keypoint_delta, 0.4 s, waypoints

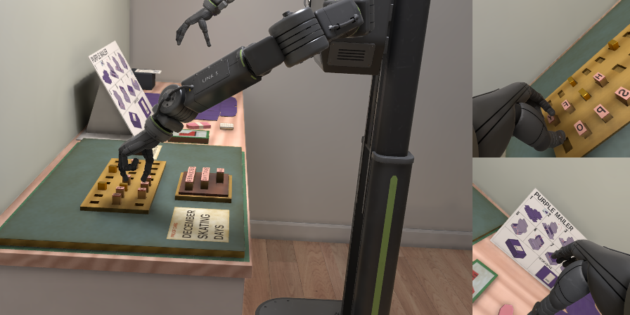R -126 243 2005, 0 100 0, -100 0 0, 81, tips 13 -10 103, 18 89 104, 3 90 105, -11 90 102, -24 88 86. L -201 457 1268, 0 100 1, 100 0 0, 16, tips 12 -20 104, 13 -59 105, 5 -37 62, -8 -34 56, -18 -33 50. Base. Camera 1343, 2 30 95, 100 -6 0

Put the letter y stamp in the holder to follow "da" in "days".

R500500500500500500500501500 L465509469502500498493499498t500500500i500501499m500500500r500499500l500500500 B500500500
